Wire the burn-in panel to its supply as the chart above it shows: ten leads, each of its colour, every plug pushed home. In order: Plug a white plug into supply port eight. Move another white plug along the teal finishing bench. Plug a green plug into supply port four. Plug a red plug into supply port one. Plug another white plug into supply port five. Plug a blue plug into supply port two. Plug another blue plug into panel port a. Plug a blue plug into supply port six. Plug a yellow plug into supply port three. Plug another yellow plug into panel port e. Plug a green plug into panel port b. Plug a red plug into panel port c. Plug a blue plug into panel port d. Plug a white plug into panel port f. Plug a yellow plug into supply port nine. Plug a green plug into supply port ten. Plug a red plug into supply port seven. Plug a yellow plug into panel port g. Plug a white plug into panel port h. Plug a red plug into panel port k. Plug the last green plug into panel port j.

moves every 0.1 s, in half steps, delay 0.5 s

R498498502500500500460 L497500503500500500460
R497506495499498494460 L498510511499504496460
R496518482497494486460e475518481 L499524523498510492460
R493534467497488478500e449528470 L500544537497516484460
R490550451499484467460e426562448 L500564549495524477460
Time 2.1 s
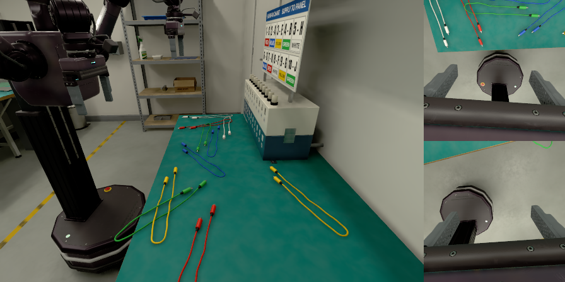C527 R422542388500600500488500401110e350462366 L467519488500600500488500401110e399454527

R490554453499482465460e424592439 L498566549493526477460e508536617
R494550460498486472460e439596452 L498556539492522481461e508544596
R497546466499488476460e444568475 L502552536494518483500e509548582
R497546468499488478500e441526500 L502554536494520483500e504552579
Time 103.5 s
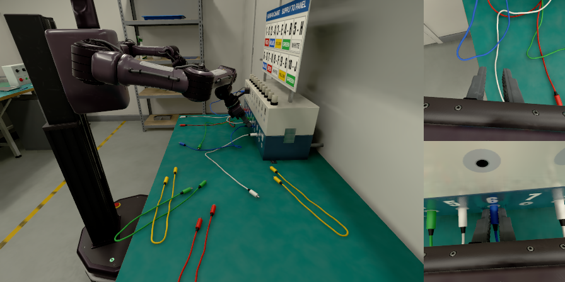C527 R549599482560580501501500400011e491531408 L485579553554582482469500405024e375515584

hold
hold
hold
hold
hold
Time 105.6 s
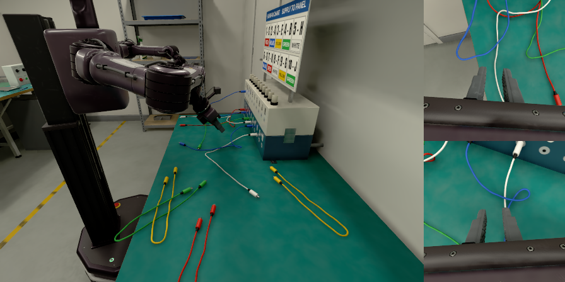C527 R510591451551581529550500413023e479524360 L485579553554582482469500405024e375515584

R427508408500454500500e362448483
R427508408500454500500e379456499
R427510408500454500500e402460509
R425512409500454502500
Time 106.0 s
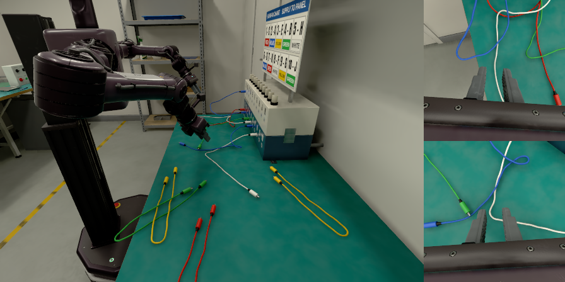C527 R491591428535582546580500439023e437512330 L485579553555582482469500405024e375515584

R432514414500456502500
R441518423498462500500
R459524448498474500500
R475528472498486502500
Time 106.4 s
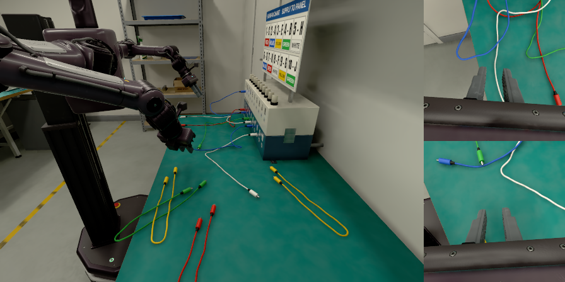C527 R477593411520582554594499466023e415504329 L485579553554582482469500405024e375515584

R489520487
R495506494500498500500
hold
hold
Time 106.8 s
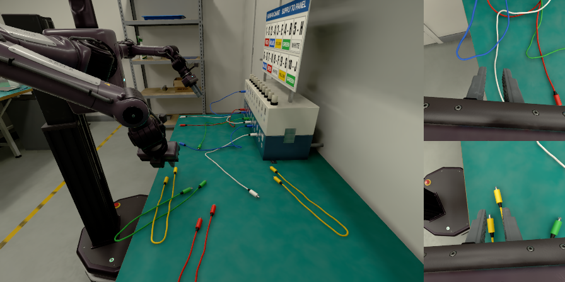C527 R463597392502582558600499497023e404494332 L485579553554582482469500405024e376515584

hold
hold
R500498502
R500498504
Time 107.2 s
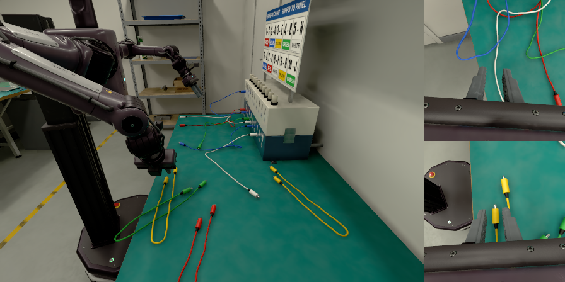C527 R462600391500582558600500500023e405494332 L485579553554582482469500405024e376515584

hold
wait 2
R498512498
R498526498500502500500
R498532500500504500500
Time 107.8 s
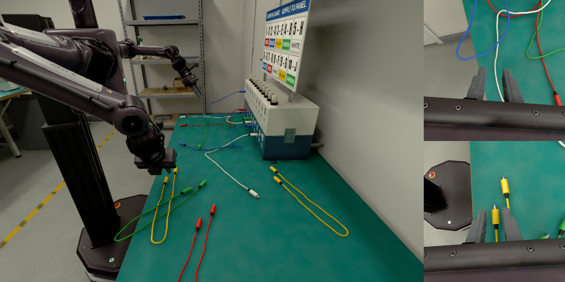C527 R462600391500582558600500500023e406494332 L485579553554582482469500405024e375515584

R498532500
R498528500
R498524500
R498514498
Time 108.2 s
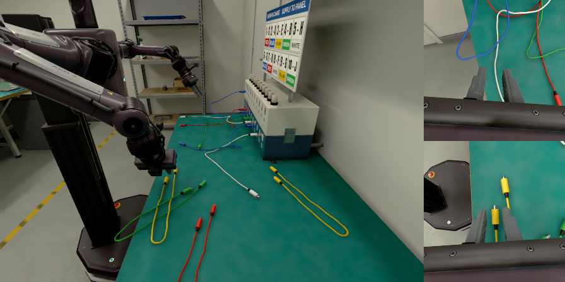C527 R462602391500582557600500500023e407495331 L485579553554582482469500405024e375515584

hold
hold
R498498500500500500477
hold
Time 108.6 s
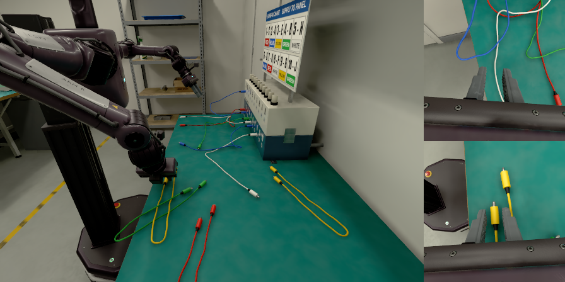C527 R462609391501582558600500498023e412498330 L485579553554582482469500405024e375515584

hold
hold
hold
hold
hold
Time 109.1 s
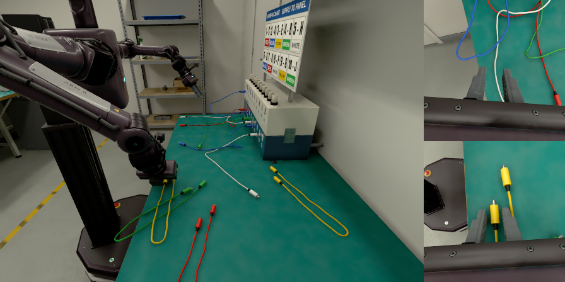C527 R462610391501582558600500498023e412498330 L485579553554582482469500405024e375515584

hold
R498478502e482498502
R501458506500502500500
R510444517500508502500
R519436534501512506500
R533434555501520508500
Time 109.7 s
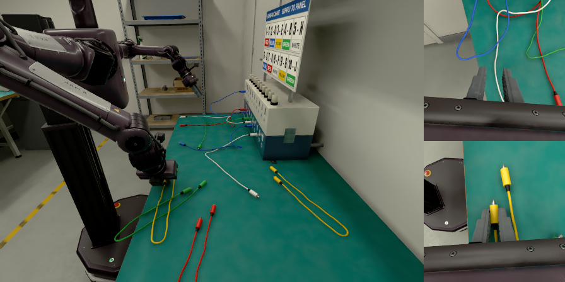C527 R462610391501582558600500498011e412498330 L485579553554582482469500405024e375515584

R545436572501526510500
R550438580503530512500
R550442584505532512500e549544487
R551452590505534512500
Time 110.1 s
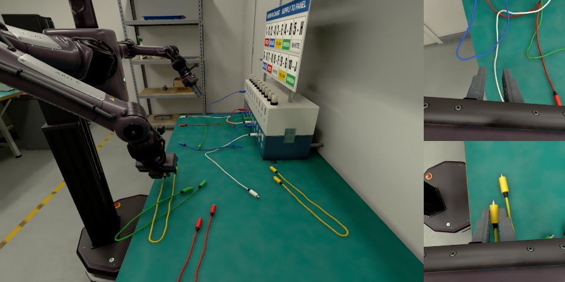C527 R463602393502582557600501495011e407496331 L485579553554582482469500405024e375515584

R551466594505534512500
R551482598505534512500
R552496602507536511500
R552502602509536509500
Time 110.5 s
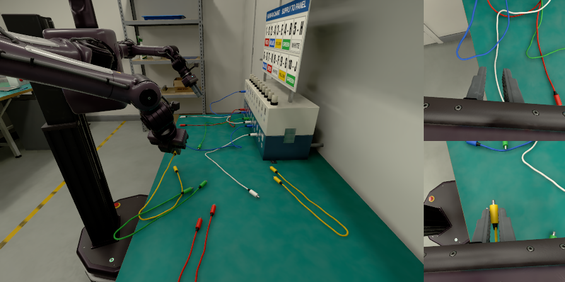C527 R473586410507582557596510474011e412503329 L485579553554582482469500405024e376515584

R550506600509536509500
R548508600509536509500
R550510600509536509500e612538576
R550510600511536509500
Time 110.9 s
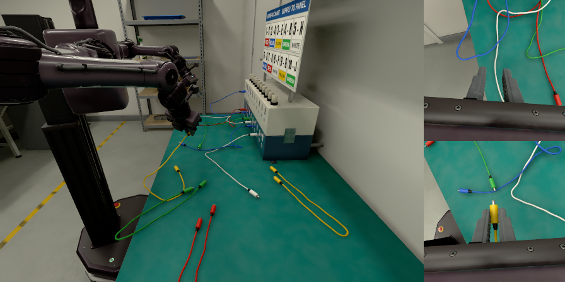C527 R485580431514581557585519451011e438512331 L485579553554582482469500405024e375515584

R550512600511534507500
R550516600511534507500
R552516600511536507500
R551516598513536505500e554530603
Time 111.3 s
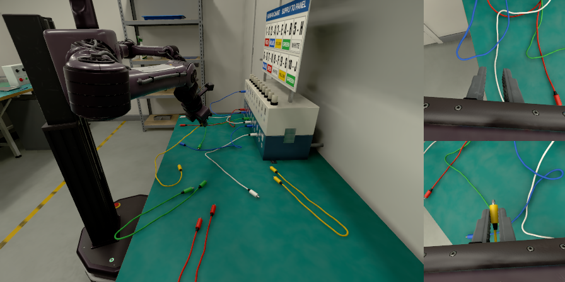C527 R495582451523579557570528434011e458519340 L485579553554582482469500405024e375515584

R549518598512536503500e544528604
R551520596512536503500e532530605
R551522596512534503500e520534607
R551522592512532503500e512530605
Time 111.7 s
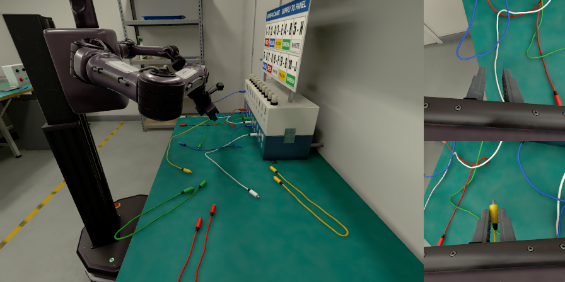C527 R506584474532576556549538421011e478528359 L485579553554582482469500405024e375515584

R548522586512532501500e499536600
R546522564510526499500e489538579
R546524540506518499500
R550522519504510500500
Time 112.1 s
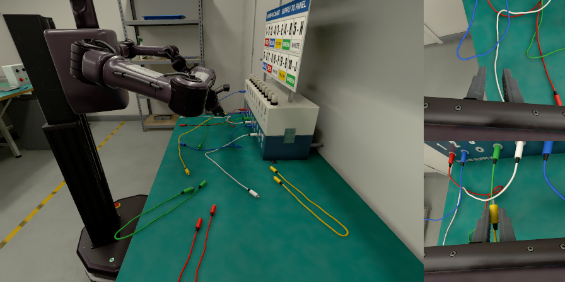C527 R518588496544572553525547415011e487534383 L485579553555582482469500405024e375515584

R551524507
R548524497
R542518494
R524508496
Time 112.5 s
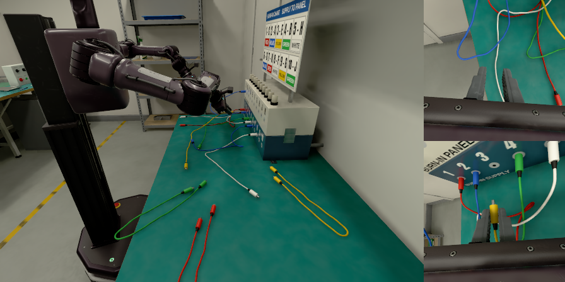C527 R528593516555569548505554416011e488541404 L485579553555582482469500405024e375515584

hold
hold
hold
R500500496
